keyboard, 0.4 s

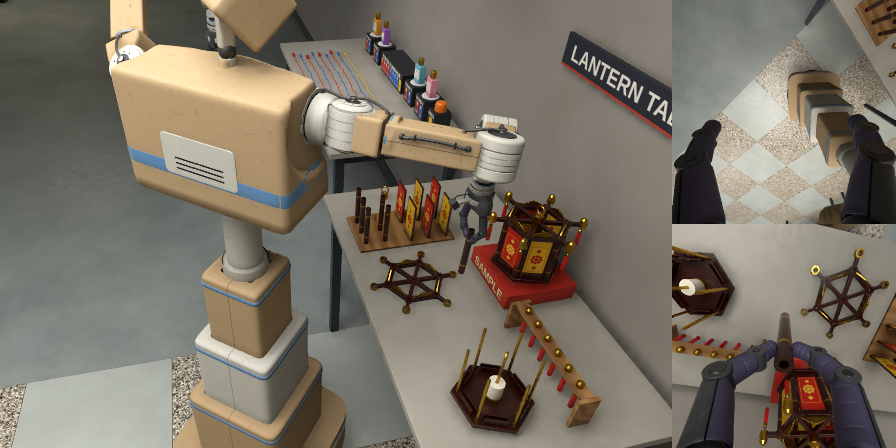R 370 886 1091, -1 100 0, -37 -1 93, 11, tips 0 -14 146, 0 14 146. L -316 658 1527, 0 100 0, 89 0 -45, 126, tips 0 75 146, 0 -74 147. Base. Camera 1231, 1 62 79, 100 -2 0

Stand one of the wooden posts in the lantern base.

R> x11 B -66 -30 -11.0
